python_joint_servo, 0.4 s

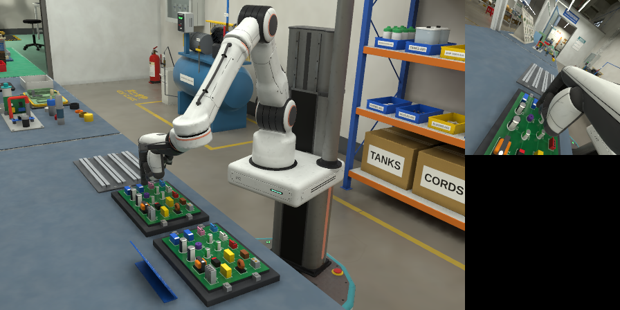R joints -12 25 104 -80 103 110, 555 -97 64, 0 -32 -95, -31 -90 31, 0, tips 30 62 114, 25 67 176, 9 62 105, -14 57 93, -32 55 84. Torso joints 360. Base. Camera 1356 882 605, -72 -60 -35, -64 76 3
arm.servo_j([-0.213, 0.430, 1.818, -1.400, 1.796, 1.918])
arm.gripper.move(0.000)
arm.move_thumb(0.030, 0.062, 0.114)
arm.move_index(0.025, 0.067, 0.176)
arm.move_middle(0.009, 0.062, 0.105)
arm.move_ring(-0.014, 0.057, 0.093)
arm.move_little(-0.032, 0.055, 0.084)
torso.move(0.360)
base.move(0.000, 0.000, 0.000)

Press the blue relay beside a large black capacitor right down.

arm.servo_j([-0.155, 0.498, 1.718, -1.428, 1.771, 1.879])
arm.move_thumb(0.030, 0.063, 0.114)
arm.move_index(0.024, 0.068, 0.177)
arm.move_ring(-0.014, 0.056, 0.094)
arm.move_little(-0.031, 0.055, 0.085)
